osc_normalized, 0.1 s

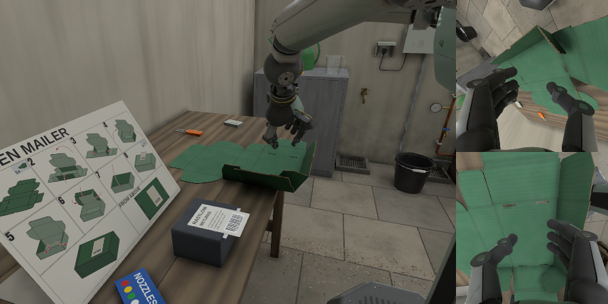R 505 -65 92, 0 1 -100, -100 3 0, 50, tips 0 -34 145, 23 33 147, 0 34 147, -23 33 147. L 483 111 168, 0 -51 -86, 60 69 -41, 49, tips 0 34 145, 23 -33 147, 0 -32 146, -23 -33 146. Base. Camera 384 833 460, 31 -85 -43, -94 -34 -1

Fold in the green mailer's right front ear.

[-0.021, -0.031, 0.047, 0.022, 0.021, -0.067, 0.21, 0.000, 0.000, 0.000, 0.000, 0.000, 0.000, 0.000, 0.000, 0.000, 0.000, 0.000, 0.000, 0.036, -0.034, -0.010, 0.051, -0.023, -0.087, 0.22, 0.000, 0.000, 0.000, 0.000, 0.000, 0.000, 0.000, 0.000, 0.000, 0.000, 0.000, 0.000, 0.000, 0.000, 0.000]
